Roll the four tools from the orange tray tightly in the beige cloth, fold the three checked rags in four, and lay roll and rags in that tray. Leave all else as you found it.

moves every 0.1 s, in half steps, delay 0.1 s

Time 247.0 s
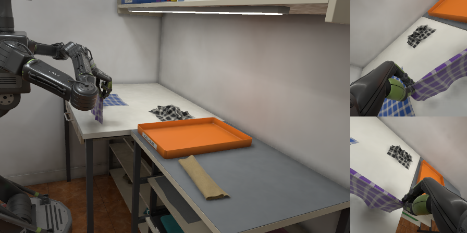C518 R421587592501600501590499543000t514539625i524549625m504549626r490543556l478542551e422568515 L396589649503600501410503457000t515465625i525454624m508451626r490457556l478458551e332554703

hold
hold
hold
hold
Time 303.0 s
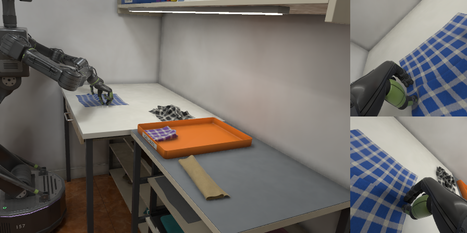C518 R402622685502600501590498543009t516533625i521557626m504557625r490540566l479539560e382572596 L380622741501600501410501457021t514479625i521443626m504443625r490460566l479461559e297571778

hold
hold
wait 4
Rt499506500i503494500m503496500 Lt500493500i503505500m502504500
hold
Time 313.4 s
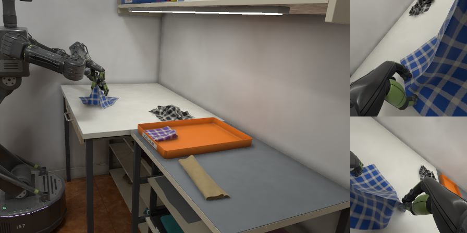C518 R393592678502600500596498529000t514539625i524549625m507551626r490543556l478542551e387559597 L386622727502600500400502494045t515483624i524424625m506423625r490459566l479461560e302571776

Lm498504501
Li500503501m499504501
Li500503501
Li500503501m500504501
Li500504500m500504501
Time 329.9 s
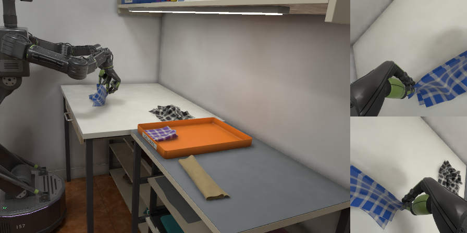C518 R409605685467593485584536540000t514540625i524549625m507551626r490543556l478542551e388559606 L387606739467593484416463460000t514462626i524449626m506447626r490457556l478458551e313560773

R527530510490500518500 L522530513492500519500
R525530509492500517500 L520528511494500517500
R523530507493502515500 L520528511495500515500
R519528506493502513500 L518526510493500515500
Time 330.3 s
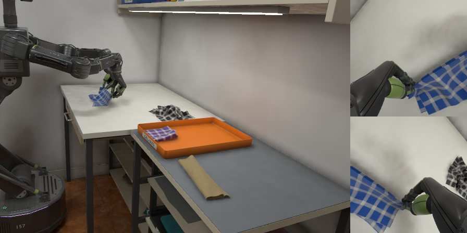C518 R415612688454586479578550537000t514540625i524549625m507551626r490543556l478542551e388560616 L392613741454586479422450463000t514462626i524449626m506447626r490457556l478458551e320561766

R517526506494500511500 L514524509495500513500
R514526503494500509500 L510522508496498509500
R508522500496500507500 L507518506499498506500
R504516499 L503512503499500504500
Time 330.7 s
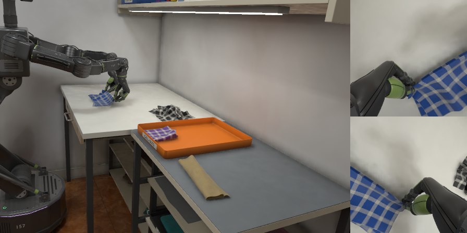C518 R418618689446580475573559534000t514540625i524549625m507551626r490543556l478542551e386561627 L395618743446580474427441465000t514462626i524449626m506447626r490457556l478458551e327562758

R502510498498500502500 L502508502
L500502502500500500500
R498500498
L496498501
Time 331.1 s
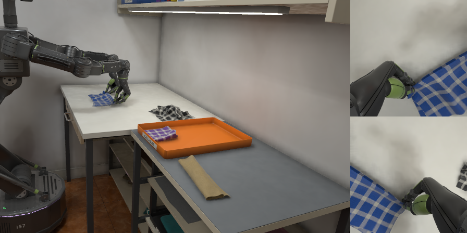C518 R418620690445580474572561534000t514540625i524549625m507551626r490543556l478542551e386561629 L396619743446580474428440466000t514462626i524449626m506447626r490457556l478458551e328562757

hold
Lt503477491m500510494
Rt502512495i499498499m499497497r500499502l500499501 L498496502t502486495i499503499m500504497r500501502l500501501
R498496498t501495499i500511501m500510499r500499503l501498503 Lt501503498i500490501m501491499r500502506l501502505
R500494498t501484499i500520500m500517499r500498508l501498507 L500494502t501515499i501481500m500485499
R502492498t501481500i500520500m500517500r500499505 L500494502t500517499i500481499m500483499l501502507
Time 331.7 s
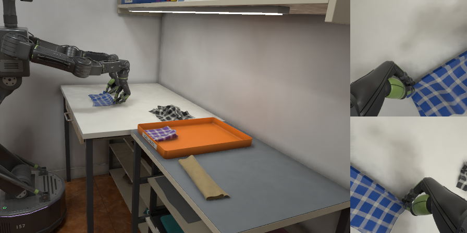C518 R418620690445580474572560534000t514540625i524551626m506553625r490542557l478541552e386561629 L396619743446580474428440466000t515462625i524448626m506446626r490458558l478459553e328562757

R502490502503500497500t500485500i499514499m500513500 L502490500500500498500i500486498m500488500r500500502l500501504
R502490502503500495500t500494500i499506500m500506500r500500502l500500502 L504490501503500495500t500506500r500500502l500500503
R503488503504500491500r500500502 L506488501504500491500r500500502
R505486503507500487500i500501500r500500502l500500501 L505488503505500487500r500500502
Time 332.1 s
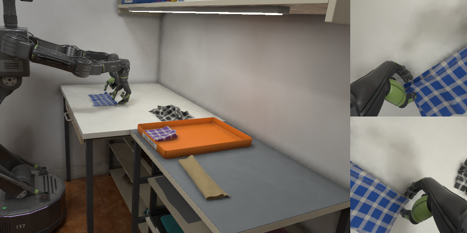C518 R420619690447581475573559534034t515522624i523571625m506571625r490541563l479539558e386561628 L397618744447581475427441465034t515478624i524429626m506429625r490459563l478461559e328561757

R507484504508498483500r500500502 L507484504508500483500r500500502
R507482504508498481500 L507482504510500482500
R509478504511500478500 L509478504511500478500r500500502
R508474502512500474500e506494462 L507474504512502474500e477494530
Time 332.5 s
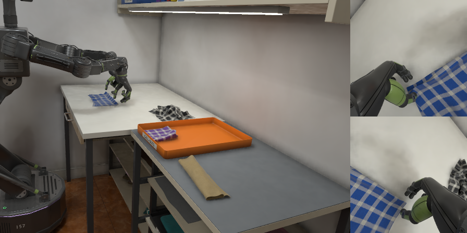C518 R422616691459589480580546538035t515522624i523571625m506572625r490541566l479539559e387561621 L400615745458589481420454462035t515478624i524429626m506429625r490459565l479461559e324561762

R498472500514494472500e506494452 L498472500510506472500e468494536
R487472495516488475500 L489470496510510472500
R475472491516484475500 L479470491510516472500
R472472488515480477500 L474472488508520471500
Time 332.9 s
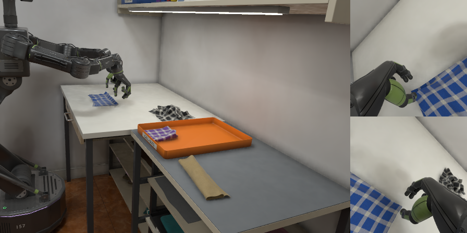C518 R422610691478597489585525547035t515522624i523571625m506572625r490541566l479539559e388560609 L400610745477597490410475463035t515478624i524429626m506429625r490459566l479461559e316561770

R470470487515480477500 L470470485508520471500
R470472485513480476500 L472470488508520473500
R474478488510484482500 L478476489507516479500
R481484492509488488500 L483484492503512484500
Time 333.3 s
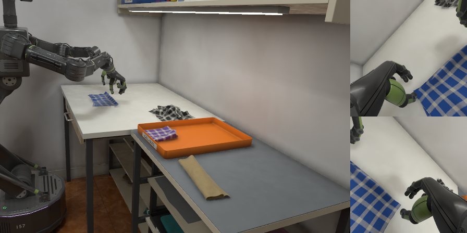C518 R417604689497600498580504560035t515522624i523571625m506572625r490541566l479539559e386561597 L395604743497600499403497477035t515478624i524429626m506429625r490459566l479461559e306561777

R491490496506494493500 L491490496502506492500
L496496499500502498500
hold
hold
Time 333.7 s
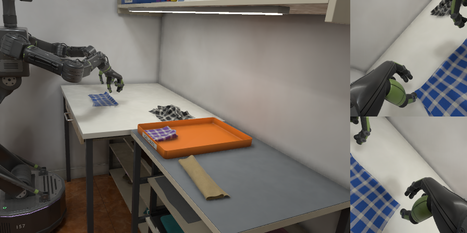C518 R416603688501600501578498563035t515522624i523571625m506572625r490541566l479539559e386561595 L394602742502600500402502480035t515478624i524429626m506429625r490459566l479461559e304562778

R492498500500494500500 L500498498500504500500
R486500499500488500500 L503500495500510500500
R478502499500482500500 L506500489500520500500
R469502500500474500500 L509502486500526500500
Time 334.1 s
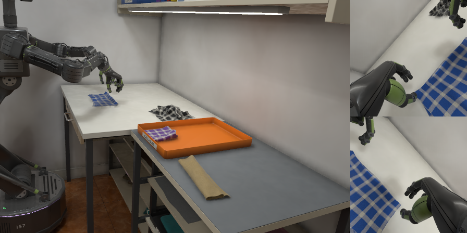C518 R414603688501600501574498567035t515522624i523571625m506572625r490541566l479539559e385561594 L395603742502600500401502486035t515478624i524429626m506429625r490459566l479461559e304562778

R463502500500468500500 L512502484500530500500
R461504500500466500500 L512502482500534500500
R461504502500466502500 L512502482500534500500
R461504502500466502500 L512504482500534500500
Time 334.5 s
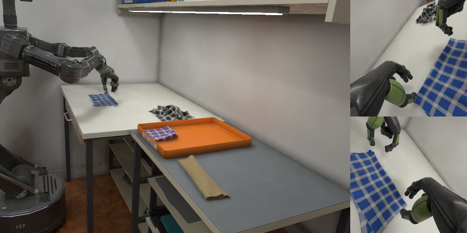C518 R407604688501600502556498583035t515522624i523571625m506572625r490541566l479539559e384562590 L398604738502600500400502509035t515478624i524429626m506429625r490459566l479461559e306561777

R461502502500466500500 L512504482500534500500e516492493
R463502500500466500500e500492492 L512504482500534500500
R462504504500466500500 L512504482498534500500
R463504508500468500500 L512504480498534500500
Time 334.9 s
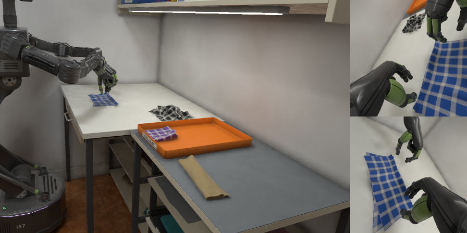C518 R399605689501600502533498594035t515522624i523571625m506572625r490541566l479539559e384561588 L401605735501600500406501534035t515478624i524429626m506429625r490459566l479461559e309560775

R463508519500466500500 L509506475500534500500
R465510527500466500500 L509508469500534498500
R469510532498466502500 L507510467500534498500
R470510534498466502500 L505510466500534500500
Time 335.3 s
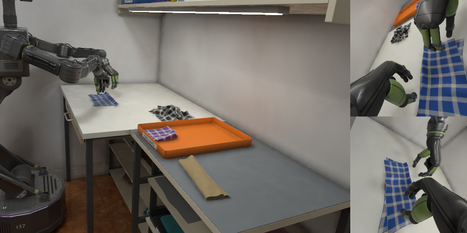C518 R392607692501600502512498599035t515522624i523571625m506572625r490541566l479539559e385562591 L403607730502600499416502554035t515478624i524429626m506429625r490459566l479461559e313562772

R469510538500466500500 L506510464500534500500
R469512538500466500500 L508510465500534500500
R470512536500466500500 L506510464500534500500
R470512534500468500500 L506510464500534500500
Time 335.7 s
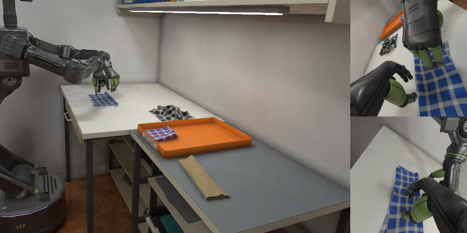C518 R385610701500600502483498599035t515522624i523571625m506572625r490541566l479539559e386564603 L405610722501600498434502576035t515478624i524429626m506429625r490459566l479461559e320564765

R470512534500468500500 L505510466500532500500
R473510531500470500500 L507508469500528500500
R480506524500478500500 L505504477500522500500
R486502515500486500500 L501502486500514500500
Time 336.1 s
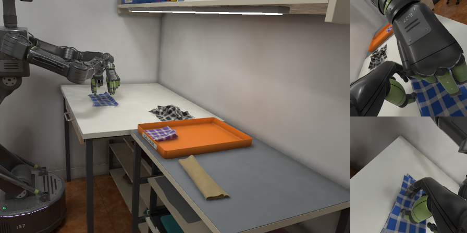C518 R380612708499600502463498593035t515522624i523571625m506572625r490541566l479539559e386566610 L407612715501600498451502587035t515478624i524429626m506429625r490459566l479461559e325565759

R492500507 L499500494
L497498497500502498500
hold
hold
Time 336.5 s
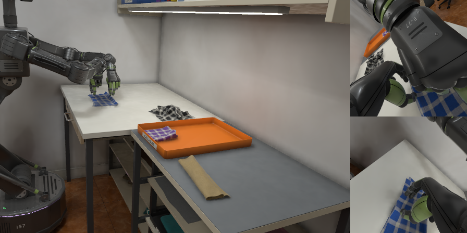C518 R378613710499600502457498590035t515522624i523571625m506572625r490541566l479539559e386566613 L407612713501600498457502590035t515478624i524429626m506429625r490459566l479461559e327565757

Lt499508500i498504500m498504501
Lt498515500i498503501
Li499503501
L498498500i500503501m499504501
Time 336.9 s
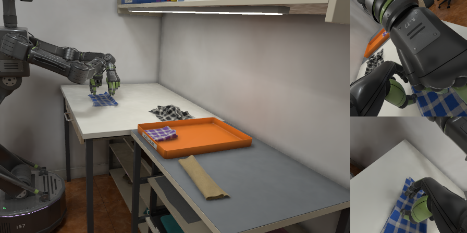C518 R378613710499600502457498590035t515522624i523571625m506572625r490541566l479539559e386566613 L407612713501600498457502590041t514488625i522431626m505432626r490459566l479461559e327565757

Li500503501m499504501
Li500503500m499504500
Li499505499m500505499
Li499506499m500506499
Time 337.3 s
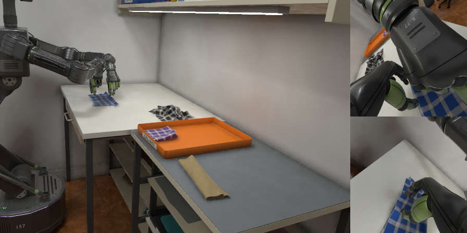C518 R378613710499600502457498590035t515522624i523571625m506572625r490541566l479539559e386566613 L407613713501600498457502590043t513493624i522435627m504436627r490459566l479461559e327565757

hold
Li500505499m500504499
Li500504499
hold
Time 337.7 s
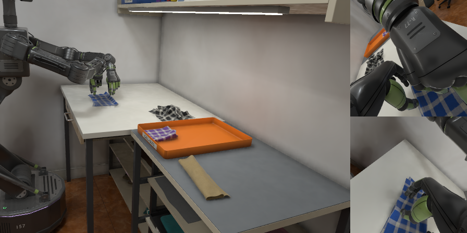C518 R378613710499600502457498590035t515522624i523571625m506572625r490541566l479539559e386566613 L407613713501600498457502590037t513493624i521440626m504442626r490459566l479461559e327565757

Rt499492500i498497500m498496501
Rt498485500
Rt498486500
Ri500497501m499496501
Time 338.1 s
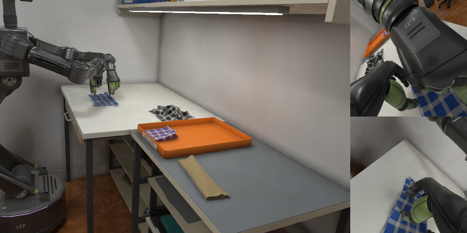C518 R378613710499600502457498590041t514513625i522569625m505568626r490541566l479539559e386566613 L407613713501600498457502590036t513493624i521443625m504443625r490459566l479461559e327565757

Ri500497501m499496501
Ri500497501
Ri500497500m500495499
Ri500496500m500494499
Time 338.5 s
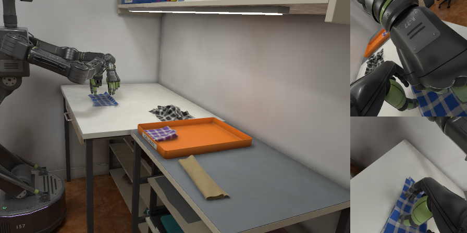C518 R378613710499600502457498590043t513507624i522566627m504565627r490541566l479539559e386566613 L407613713501600498457502590036t513493624i521443625m504443625r490459566l479461559e327565757

Ri500496500
Ri500496500m500496499
Ri499495499
Ri499495499
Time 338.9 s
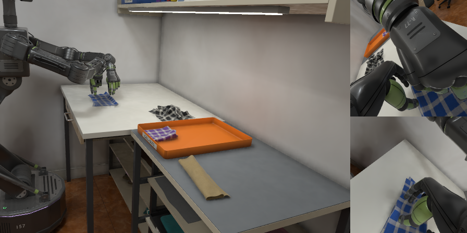C518 R378613710499600502457498590038t513507624i522561627m504558626r490541566l479539559e386566613 L407613713501600498457502590036t513493624i521443625m504443625r490459566l479461559e327565757

Rm500499500
R498500500 L498498500
R498506500 L498506498
R498516502e499502504 L498516498
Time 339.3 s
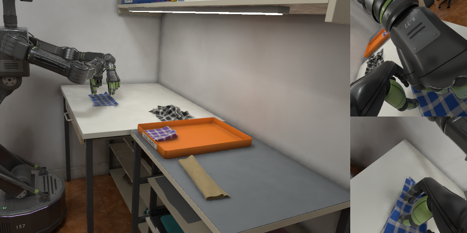C518 R378613710499600502457498590035t513507624i521557626m504557625r490541566l479539559e386566613 L407613713501600498457502590036t513493624i521443625m504443625r490459566l479461559e327565757

R499526504 L498526498
R499532504 L498532498
R498530502 L497530497
R500522500 L497522497
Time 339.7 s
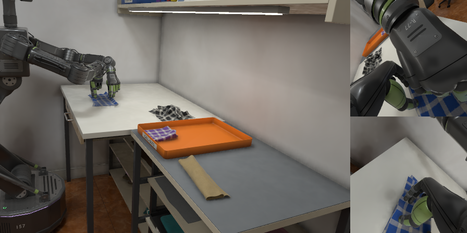C518 R378618710499600502457498590035t513507624i521557626m504557625r490541566l479539559e385568614 L407618713501600498457502590036t513493624i521443625m504443625r490459566l479461559e327568755

R498514500 L498514500
R498508500 L498510500
hold
hold
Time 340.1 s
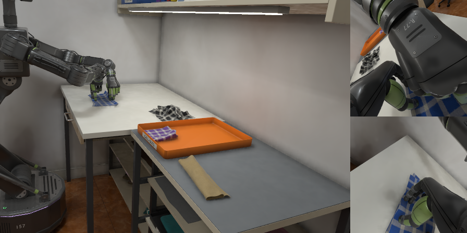C518 R378622711499600502458498590035t513507624i521556625m504557625r490541566l479539559e385570614 L407622713501600498457502590035t513493624i521443625m504443625r490459566l479461559e327569754

hold
Rt502513500
Rt501513501
Rt501512500
Rt501511500
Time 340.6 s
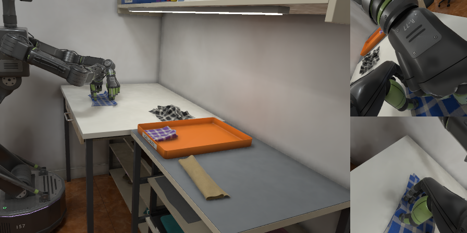C518 R378622711499600502457498590028t514514625i521556625m504557625r490541566l479539559e385570614 L407622713501600498457502590035t513494624i521443625m504443625r490459566l479461559e327569754

Rt501512500
hold
Rt502510499
hold
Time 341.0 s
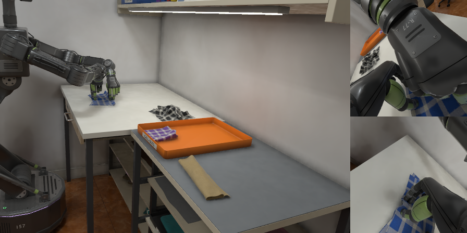C518 R378622711499600502458498591017t514525625i521557626m504557625r490541566l479539559e385570614 L407622713501600498457502590035t513494624i521444625m504443625r490459566l479461559e327569754

hold
hold
hold
Lt502486500
Lt501487500
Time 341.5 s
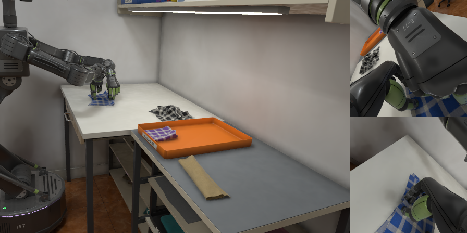C518 R378622711499600502457498590014t515528625i521557625m504557625r490541566l479539559e385570614 L407622713501600498457502590035t513494624i521444625m504443625r490459566l479461559e327569754

Lt501487500
Lt501490500
Lt502490500
Lt502490500
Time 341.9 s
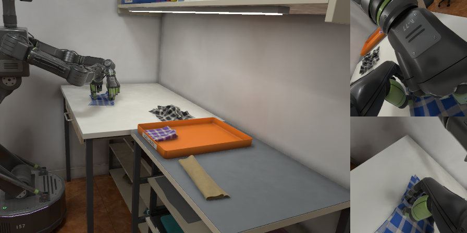C518 R378622711499600502457498590014t515528625i521556625m504557625r490541566l479539559e385570614 L407622713501600498457502590023t514481625i521444625m504443625r490459566l479461559e327569754

Lt502490500
Rt501503500
hold
Lt501495499
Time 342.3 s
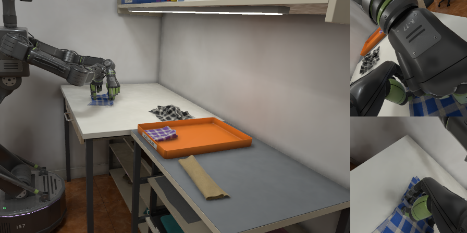C518 R378622711499600502458498591013t515529625i521556625m504557625r490541566l479539559e385570614 L407622713501600499457502590014t515472625i521443625m504443625r490459566l479461559e327569754

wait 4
Rt500508500i503495500m503496500 Lt500493500i503504500m502504500
hold
Rt500509500i502494500m502495500 Lt500495500i502505500m502504500
Rt500503499m500494500 Lt500499499i500506500m501505500
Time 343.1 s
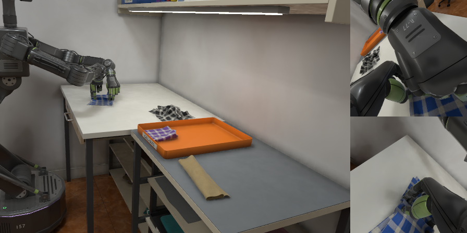C518 R378622711499600502458498591009t515530626i524555627m507554626r490541566l479539559e385570614 L407621713501600498457502590008t515469625i524447626m506445626r490459566l479461559e327569754

Ri500498499m500494500 Lm500505500
Rt501509498i499495498m500498499 Li500506499m500506500
Rt502516496i499494498m499497497r500500499l500500499 Lm500506500
Rt503524493i498492497m499494495r500500497l500500497 Lt500489498i499503499m500503498r500500499
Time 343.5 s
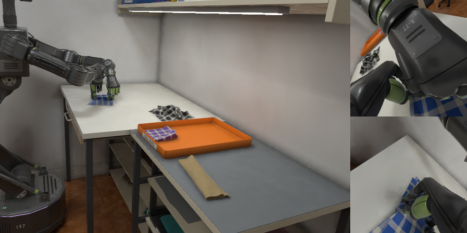C518 R378622711499600502458498591001t514533625i523548625m506550625r490541566l479539559e385570614 L407621712501600498457502590003t515470625i524453625m506451626r490459566l479461559e327569754

Rt503526491i498491496m499492495l501500497 Lt501481495i498505498m499505496r500500497l500500497
Rr500500497 Lt502475492i497507497m499507495l501500497
Rt503525491m499491495r500500497l501501498 Li497509496r500500497
Rt503526491l501501498 Lr500500497l501499498
